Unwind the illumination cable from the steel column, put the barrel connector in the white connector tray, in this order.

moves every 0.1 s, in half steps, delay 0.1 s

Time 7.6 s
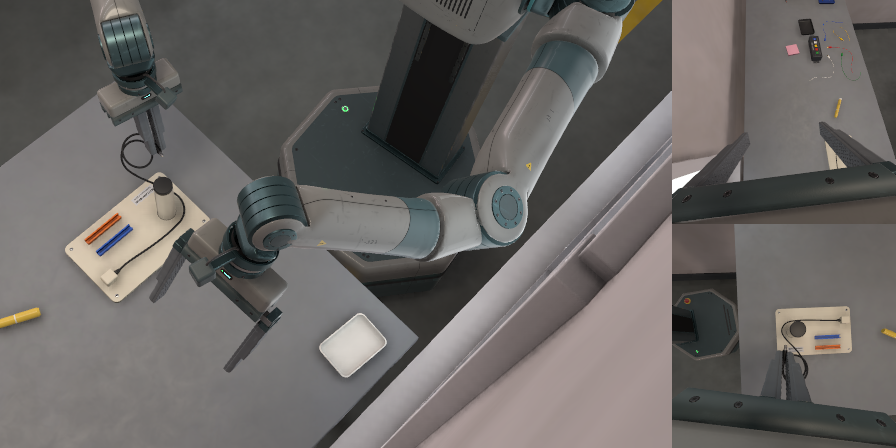C567 R462873443512598483418500443007e438824536 L486808340465590472425491566128e584783379

R581474486491480493500
R616466469489472492500
R625466450489470490500
R620474429493472493500
R612484414497474495500
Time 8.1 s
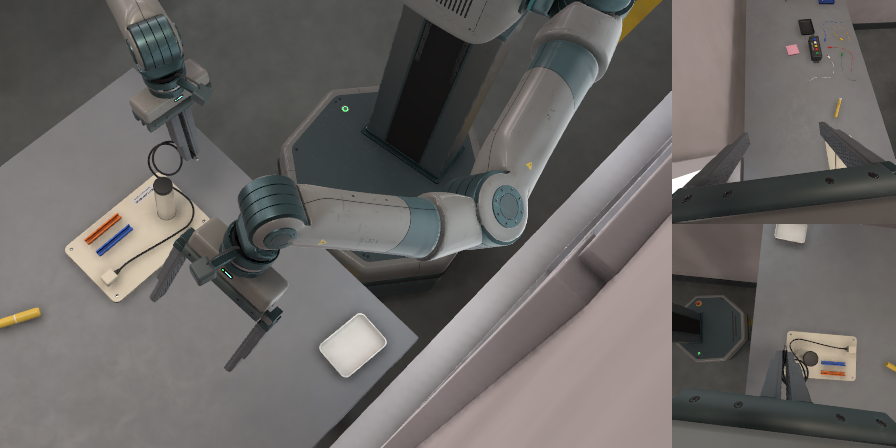C567 R483868435520596480429500430007e441826525 L486807340465590472425491566128e584783379

R603494404498478498500
R600502400500480500500
R598508401500484500500
R600512402500486502500
R599518404499490504500
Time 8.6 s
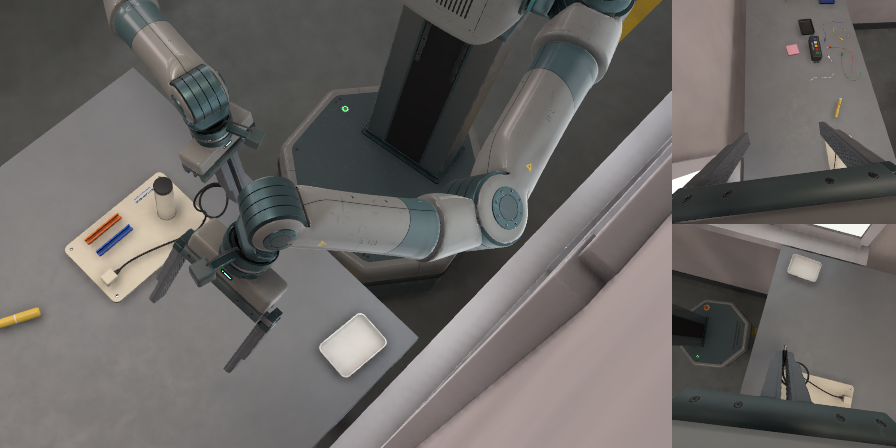C567 R501868417523596483439501421007e448828503 L486808339465590472425491566128e584783379

R601520406499492504500
R601522408501492504500
R601524408501492504500
R601524408501492504500
R601524408501494506500
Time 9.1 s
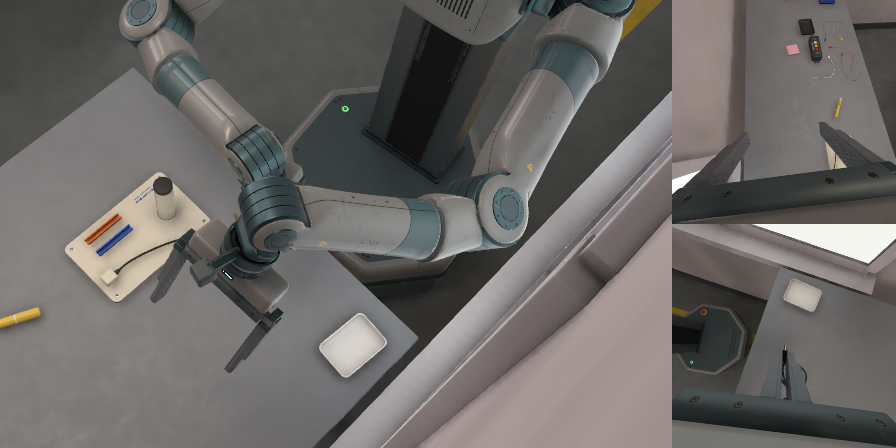C567 R523873396522597487445501417007e464829478 L486808339465590472425491566128e584783379

R601526408499494506500
R601530410499494504500
R596538411499492504500
R591550417499494504500
R582566423499494504500
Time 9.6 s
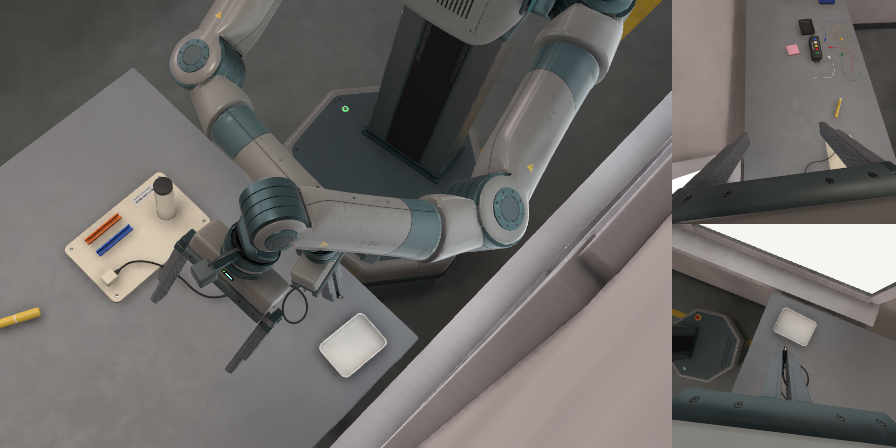C567 R544880377520598490449501414007e486827458 L486808339465590472425491566128e584783379

R571580434499496504500
R554582448499496504500
R540576464
R521550479
hold
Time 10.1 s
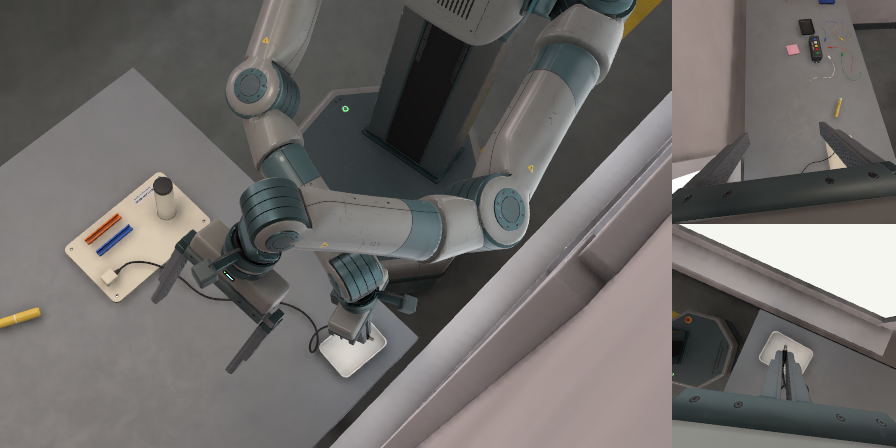C567 R557896364517598492452501412007e508828448 L487808339465590473425491566128e584783379

hold
hold
R499498504
hold
hold
